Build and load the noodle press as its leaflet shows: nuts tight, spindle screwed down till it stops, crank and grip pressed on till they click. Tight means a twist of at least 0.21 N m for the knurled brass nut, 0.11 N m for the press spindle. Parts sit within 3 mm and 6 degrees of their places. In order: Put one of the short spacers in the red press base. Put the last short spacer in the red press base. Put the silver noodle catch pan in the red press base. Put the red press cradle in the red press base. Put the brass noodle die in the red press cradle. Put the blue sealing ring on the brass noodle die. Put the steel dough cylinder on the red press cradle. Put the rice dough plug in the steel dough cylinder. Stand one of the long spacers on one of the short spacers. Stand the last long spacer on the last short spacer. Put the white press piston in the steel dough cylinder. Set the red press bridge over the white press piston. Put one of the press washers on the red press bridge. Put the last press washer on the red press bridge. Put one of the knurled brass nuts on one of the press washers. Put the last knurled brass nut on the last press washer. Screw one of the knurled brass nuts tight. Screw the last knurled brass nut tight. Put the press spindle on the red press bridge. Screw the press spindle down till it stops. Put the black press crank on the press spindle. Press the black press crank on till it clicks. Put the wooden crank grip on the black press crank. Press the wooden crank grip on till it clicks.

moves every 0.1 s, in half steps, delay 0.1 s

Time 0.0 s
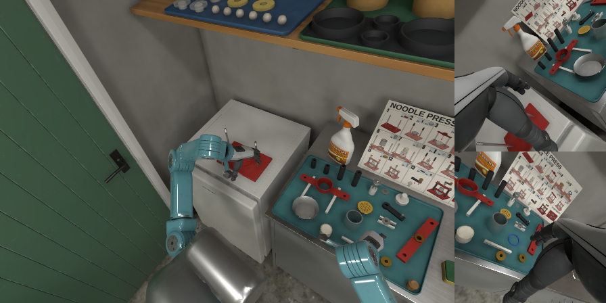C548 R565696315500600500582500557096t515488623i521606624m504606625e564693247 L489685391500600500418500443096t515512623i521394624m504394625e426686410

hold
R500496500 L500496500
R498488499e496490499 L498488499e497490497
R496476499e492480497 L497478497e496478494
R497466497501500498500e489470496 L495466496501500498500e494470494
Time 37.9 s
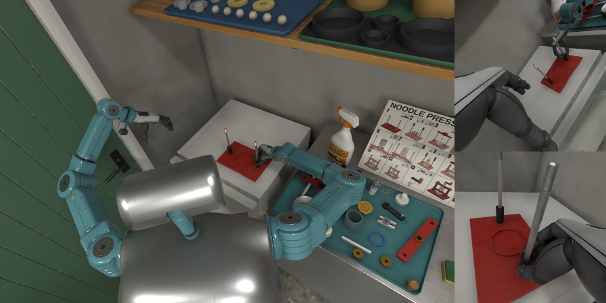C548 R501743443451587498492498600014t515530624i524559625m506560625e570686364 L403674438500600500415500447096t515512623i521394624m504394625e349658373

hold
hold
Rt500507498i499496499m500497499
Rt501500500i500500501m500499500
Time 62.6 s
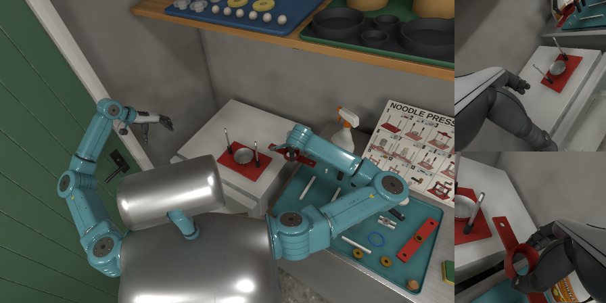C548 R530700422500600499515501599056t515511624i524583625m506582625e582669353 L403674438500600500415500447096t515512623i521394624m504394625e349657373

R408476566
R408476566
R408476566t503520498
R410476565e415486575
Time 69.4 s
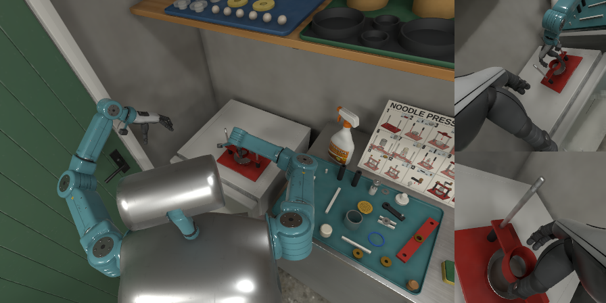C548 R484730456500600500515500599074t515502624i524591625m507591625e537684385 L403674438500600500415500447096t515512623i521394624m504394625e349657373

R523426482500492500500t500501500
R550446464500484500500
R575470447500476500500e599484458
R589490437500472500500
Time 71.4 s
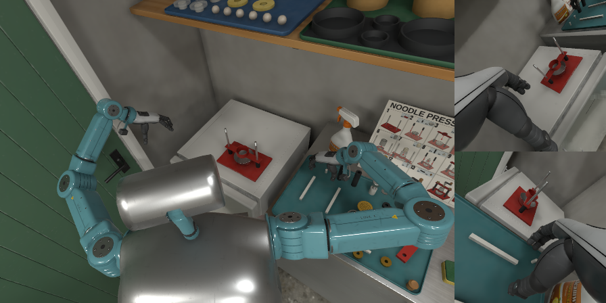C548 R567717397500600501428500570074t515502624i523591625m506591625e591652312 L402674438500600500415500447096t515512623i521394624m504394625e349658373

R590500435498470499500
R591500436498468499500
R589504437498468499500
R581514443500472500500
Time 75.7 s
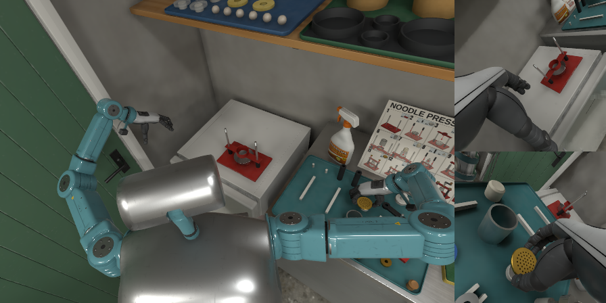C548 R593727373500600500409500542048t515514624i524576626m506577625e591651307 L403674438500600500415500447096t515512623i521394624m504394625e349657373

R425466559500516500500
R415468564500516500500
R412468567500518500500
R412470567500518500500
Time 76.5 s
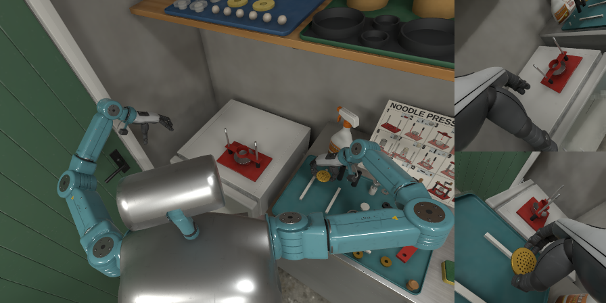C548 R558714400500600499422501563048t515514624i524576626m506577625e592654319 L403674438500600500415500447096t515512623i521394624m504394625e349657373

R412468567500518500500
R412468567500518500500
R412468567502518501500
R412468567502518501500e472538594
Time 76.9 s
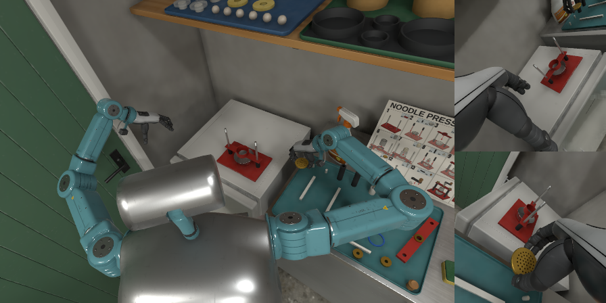C548 R539707414500600499431501572048t515514624i524576626m506577625e589664335 L403674438500600500415500447096t515512623i521394624m504394625e349657373

R412468567502518501500e465528596
R414468568500518500500e456520599
R412470567500518500500
R412470567502518501500
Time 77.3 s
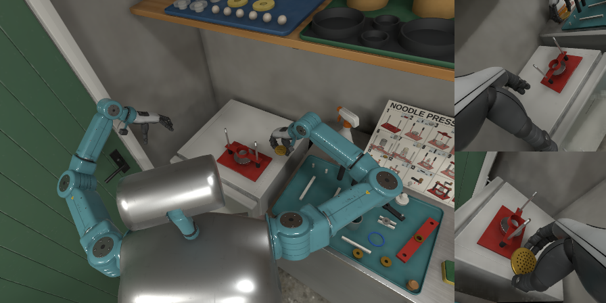C548 R521701428500600499441501580048t515514624i524576626m506577625e580669356 L403674438500600500415500447096t515512623i521394624m504394625e349657373

R412470567502518501500
R412468567500518500500
R412470567500516500500
R414478566502516501500
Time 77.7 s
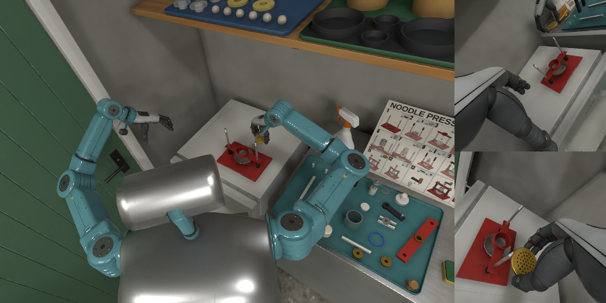C548 R502694442500600498451501587048t515514624i524576626m506577625e564669375 L403674438500600500415500447096t515512623i521394624m504394625e349657373

R417494563503516499500
R429514554503514499500e427494547
R445534543502512501500e445504530
R464550530502508501500
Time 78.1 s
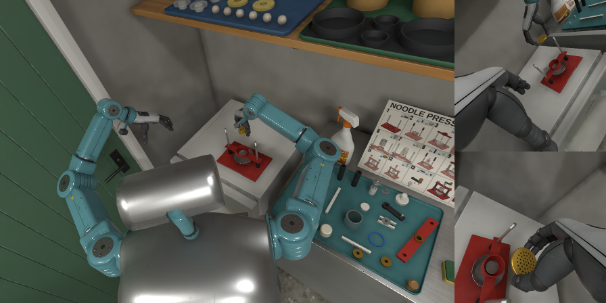C548 R487696454500600499461501592048t515514624i524576626m506577625e549668385 L402674438500600500415500447096t515512623i521394624m504394625e349658373

R477562518502504501500
R489568509500502500500
R494572504
R499570502
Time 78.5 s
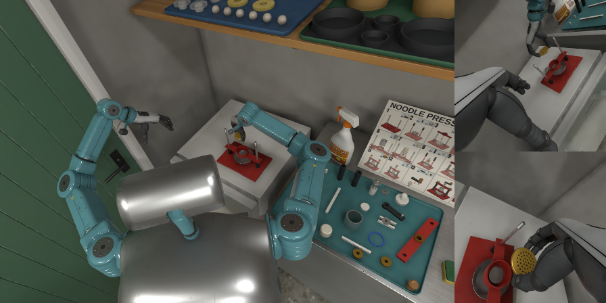C548 R484710457500600499463501593048t515514624i524576626m506577625e545674385 L403674438500600500415500447096t515512623i521394624m504394625e349657373

R500570500
R502568501
R500564500
R500550500
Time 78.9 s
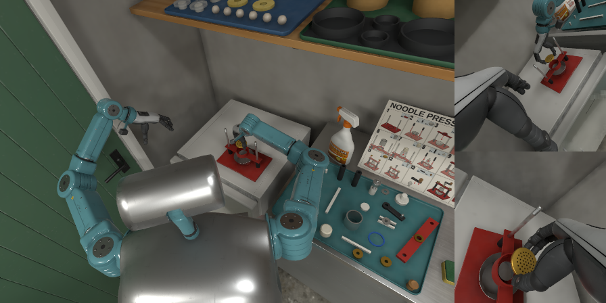C548 R484724457500600499463501593048t515514624i524576626m506577625e545681384 L403674438500600500415500447096t515512623i521394624m504394625e349657373

R501534498e501510496
R500518500
hold
hold
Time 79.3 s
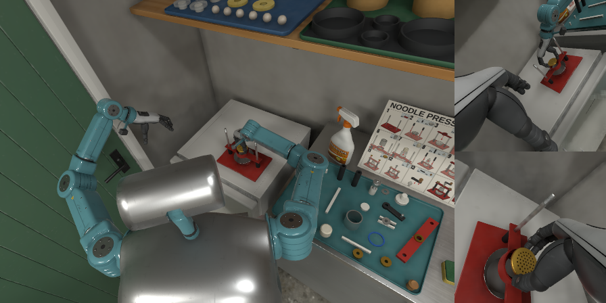C548 R484729457500600499463501593048t515514624i524576626m506577625e545682383 L403674438500600500415500447096t515512623i521394624m504394625e349657373

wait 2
R498500499503500499500
R498500499504500495500
R499500497503500491500
R496500499504500489500
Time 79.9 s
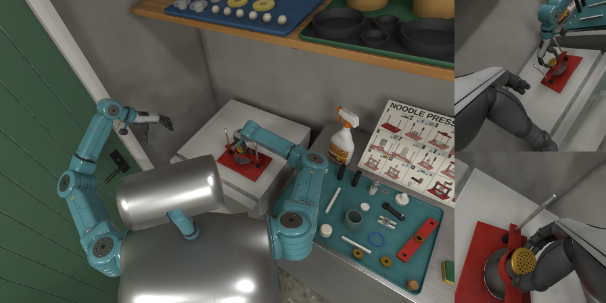C548 R484729457502600501463500593048t515514624i524576626m506577625e544682383 L403674438500600500415500447096t515512623i521394624m504394625e349657373

R494502498506500487500
R496502499506500487500
R496500499506500487500
R498500499505500487500
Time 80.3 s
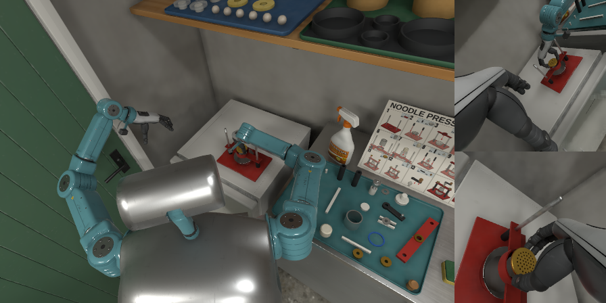C548 R483730456511599505463500593048t515514624i524576626m506577625e542682384 L403674438500600500415500447096t515512623i521394624m504394625e349657373

R496500499503500491500
R498502499502500494500
R500506500
R500508500
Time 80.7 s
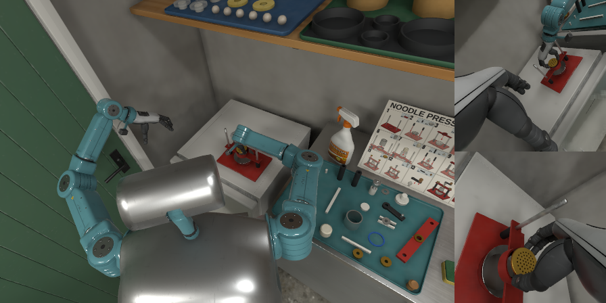C548 R483730456517598507463500593048t515514624i524576626m506577625e541682385 L403674438500600500415500447096t515512623i521394624m504394625e349657373

R500508500
R500506500
hold
hold
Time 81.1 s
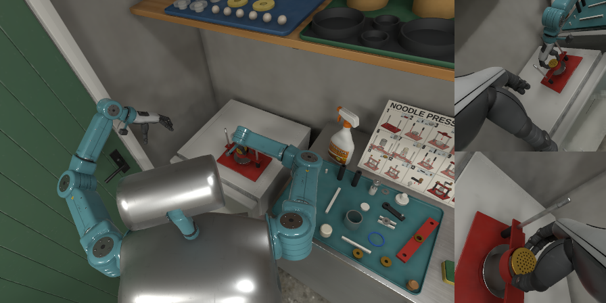C548 R483731456517598507463500593048t515514624i523576626m506577625e541682385 L403674438500600500415500447096t515512623i521394624m504394625e349657373

R500500500
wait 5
Rt501506499i500497499m500497499
R501500498t500501500i500499500m500499500
Rt500499500i500501500m500501500
Rt500499500i500502500m500502500
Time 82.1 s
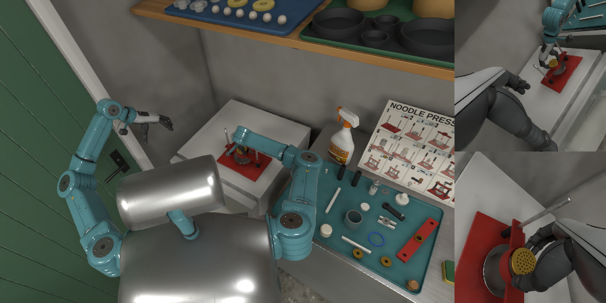C548 R483731456517598507463500593049t515512624i524577625m506577626e541682385 L403674438500600500415500447096t515512623i521394624m504394625e349657373

Rt500498500i500502500m500503500
Rt500498500i500503500m500503500
Rt500495500i500509500m500507500
Rt500497500i500509500
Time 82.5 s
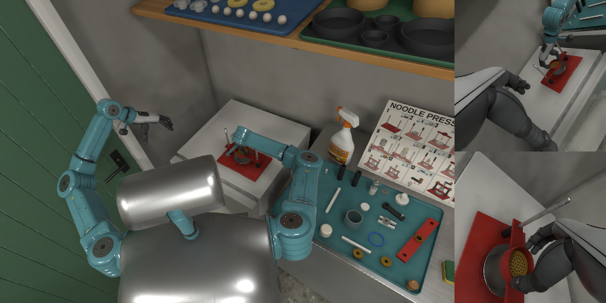C548 R483731456517598507463500593055t515510624i524580625m506581626e541682385 L403674438500600500415500447096t515512623i521394624m504394625e349657373

Ri500505500m500504500
Ri501500500
R500498500i500499500
R500492500i500499500
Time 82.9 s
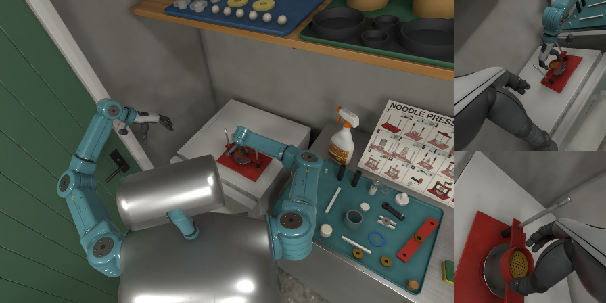C548 R483731456517598507463500593063t515508624i524586626m506585626e541682385 L403674438500600500415500447096t515512623i521394624m504394625e349657373

R500484500t500501500
R500476500
R500474500
R500478500
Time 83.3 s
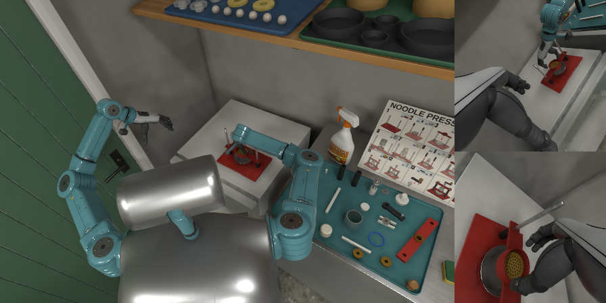C548 R483727456517598507463500593062t515508624i524586626m506585626e541681385 L403674438500600500415500447096t515512623i521394624m504394625e349657373

R500486500
hold
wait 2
Rt500499500m500499500
Rt500496501i498505501m499491498
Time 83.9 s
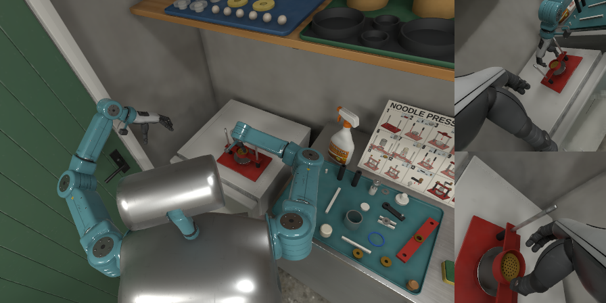C548 R483725456517598507463500593062t515508624i524586626m506585626e542680385 L403674438500600500415500447096t515512623i521394624m504394625e349657373

Rt500489500i495512500m498473484
Rt500483499i494517499m499461461
Rt500484498i494514497m501471456
Rm501487467
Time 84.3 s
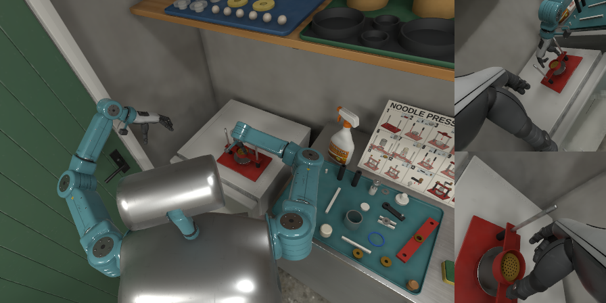C548 R483725456517598507463500593068t515492624i518604625m505546589e542680385 L403674438500600500415500447096t515512623i521394624m504394625e349657373

hold
Ri499503499
hold
R500496500t500505501i499495500
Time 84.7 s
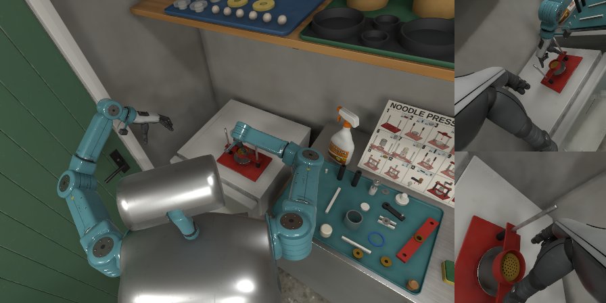C548 R483725456517598507463500593071t515488623i516604624m506544575e542680385 L403674438500600500415500447096t515512623i521394624m504394625e349657373

R500488500t500510501i499488501
R499474502t500513501i500488501
R500458500t500512499i500488492
R500440500t500511493i500488487
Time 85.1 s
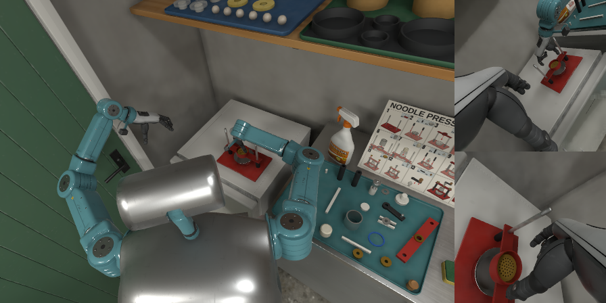C548 R483720456517598507463500593050t515501624i515589624m506544575e542678386 L403674438500600500415500447096t515512623i521394624m504394625e349657373

R503420499t500512485i501489483
R510410491500498500500t500511484i501491489
R527408476500494500500t501509489i502490495e536454493
R549426455499488502500t501512495i501490499
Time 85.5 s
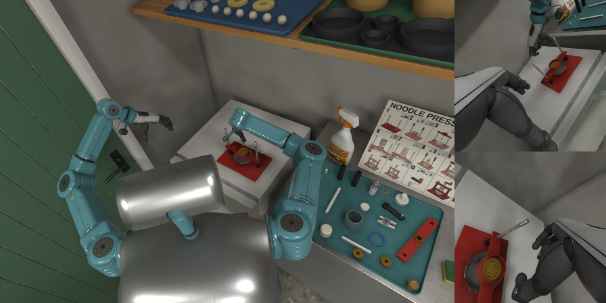C548 R485702454517598508461499592028t516516608i516574608m506544575e545670386 L402674438500600500415500447096t515512623i521394624m504394625e349657373

R570458437499484504500t501510498i501488500
R582488427497480503500t501511499i500495500
R585506423497480503500i501495500
R584514421497480503500t501505500
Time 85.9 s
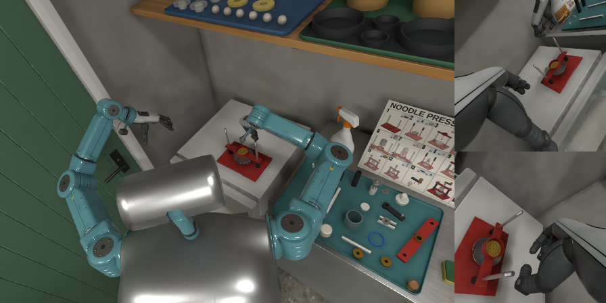C548 R501697440514599509449499586011t517528606i517565608m506543575e564669375 L403674438500600500415500447096t515512623i521394624m504394625e349658373

R584518421497480503500t500498500i500498499
R586518422497478503500t500497499i501495498m500500498
R585518423495478502500t500501500i500499500m501500500
R586516422495478502500t500504500
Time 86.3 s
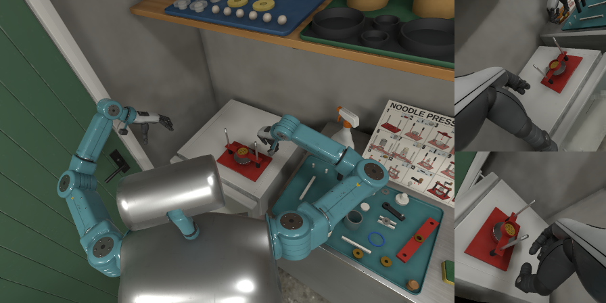C548 R518700424510599510437499578009t517528606i518561607m506543573e582668354 L403674438500600500415500447096t515512623i521394624m504394625e349658373

R584516421496480505500t500503501m500500501
R586516422496480505500t500501499i500498499m500500499
R585516423495480502500t500501500i499500500m499500500
R585516423495478502500i500501500
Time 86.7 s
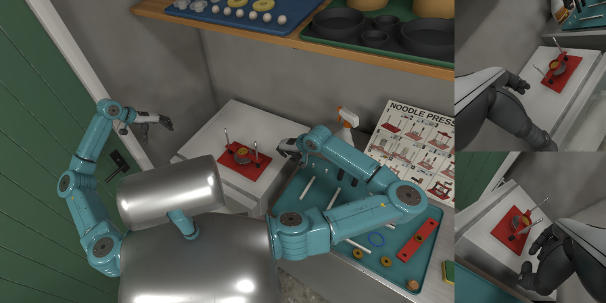C548 R536703407507599509426499567006t517531606i518561607m506543574e591660329 L403674438500600500415500447096t515512623i521394624m504394625e349657373

R585518423497478503500m500500501
R585516423497480503500e497456402
R585516423495480502500e492470417
R585516423495478502500e489480427
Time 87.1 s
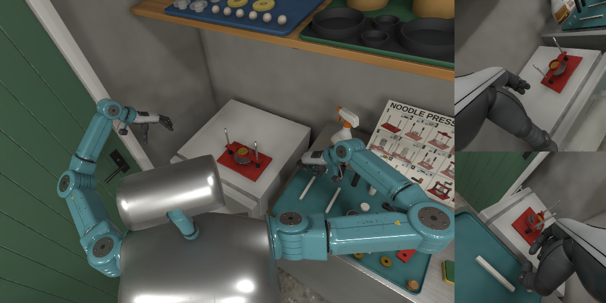C548 R553707391503600508417498555006t517532607i518563608m506543574e591650308 L403674438500600500415500447096t515512623i521394624m504394625e349657373

R585516423495478502500
R585516425496480501500
R585516423496480501500
R583516423496478501500
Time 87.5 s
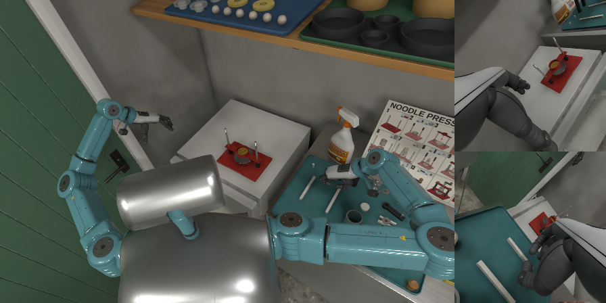C548 R571710375501600506410498543006t517532607i518563608m506543574e588647296 L403674438500600500415500447096t515512623i521394624m504394625e349658373

R583516423496478501500
R585516423496478501500
R585516423494478500500
R583520425494478500500
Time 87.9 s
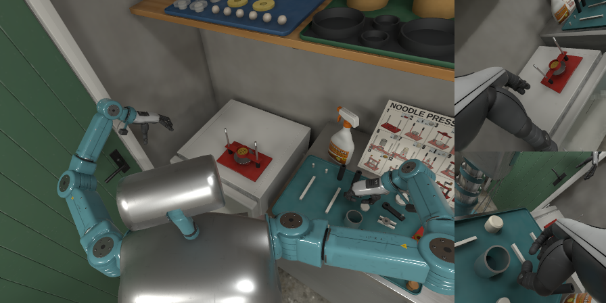C548 R588713359498600504404497528006t517532607i518563608m506543574e586647292 L403674438500600500415500447096t515512623i521394624m504394625e349658373

R582530427494480500500
R573546436494482500500
R552566454496486499500
R531576472496492499500
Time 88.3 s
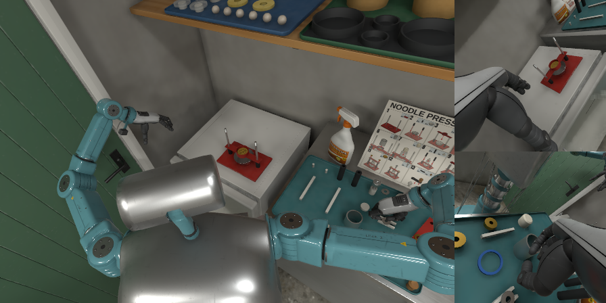C548 R602722346497600502401497516006t517532607i518563608m506543574e588650294 L403674438500600500415500447096t515512623i521394624m504394625e349658373

R515570488
R503554497
R500536500
R500520500
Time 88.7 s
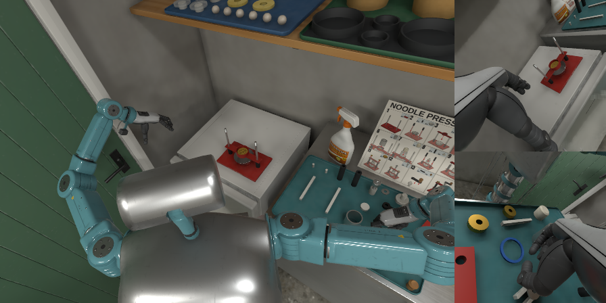C548 R604734344497600501401497515006t517532607i518563608m506543574e589653299 L403674438500600500415500447096t515512623i521394624m504394625e349658373

R500510500
hold
R500500500
hold
hold
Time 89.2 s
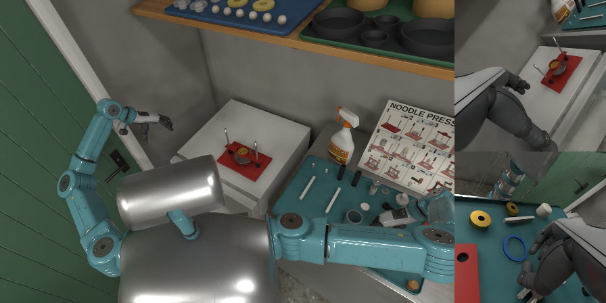C548 R604735344497600501401497515006t517532607i518563608m506543574e589654299 L403674438500600500415500447096t515512623i521394624m504394625e349657373

R499502496
R499504491500498500500
R498508482
R498514476
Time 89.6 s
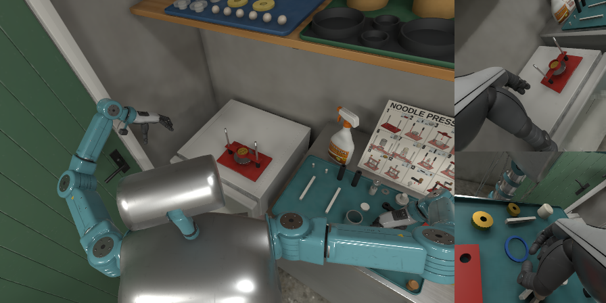C548 R603736343497600500401497514006t517532607i518563608m506543574e589653298 L403674438500600500415500447096t515512623i521394624m504394625e349658373

R499520478
R499524485
R498522493
R501518498
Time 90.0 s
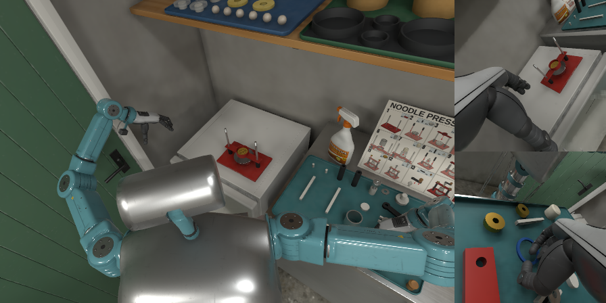C548 R603740339497600500401497514006t517532607i518563608m506543574e589654298 L403674438500600500415500447096t515512623i521394624m504394625e349658373

R500512500
R500510500
hold
Ri500499500
hold
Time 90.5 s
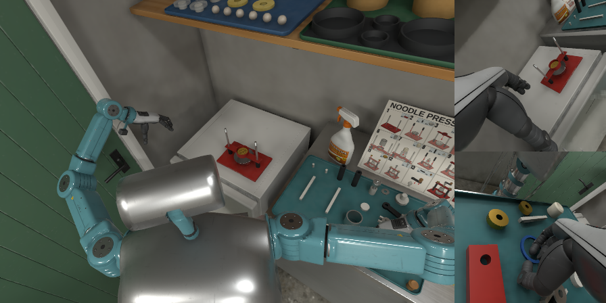C548 R603742339498600501401498514005t517532606i518562607m506543574e589655299 L402674438500600500415500447096t515512623i521394624m504394625e349657373

hold
Rt500505501i500496501
hold
Ri500495500
Ri500495500
Ri500495500
